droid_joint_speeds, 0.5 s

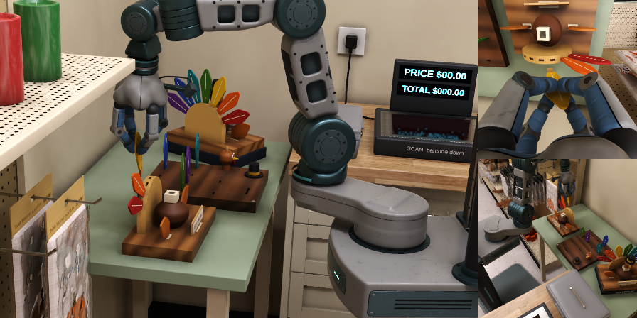R joints 39 -48 8 95 32 73 -54, 554 -126 215, 5 -15 -99, 85 52 -3, 5, tips 0 -12 156, 12 0 157, 0 12 157, -12 0 156. Torso joints 582. Camera 461 1396 721, -7 -94 -33, -100 6 4

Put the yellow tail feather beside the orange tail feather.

[-0.09, -0.01, 0.01, 0.01, 0.21, 0.02, -0.10, 1.00, 0.000, 0.000, 0.000, 0.000, 0.000, 0.000, 0.000, 0.000, 0.000, 0.000, 0.000, 0.000, 0.000]
